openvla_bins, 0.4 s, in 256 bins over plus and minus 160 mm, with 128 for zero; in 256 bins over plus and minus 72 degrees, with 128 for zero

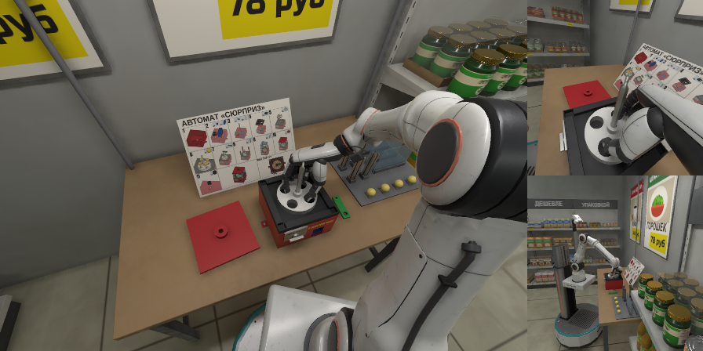R 110 56 726, -19 86 47, -90 -35 27, 25, tips 23 34 176, 22 99 178, 9 64 89, -14 61 79, -31 59 72. Base. Camera 722, 0 -64 -77

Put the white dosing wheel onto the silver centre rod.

128 128 128 128 128 128 57 128 111 131 126 144 131 128 128 128 128 128 128 128 128 128 128 128 128
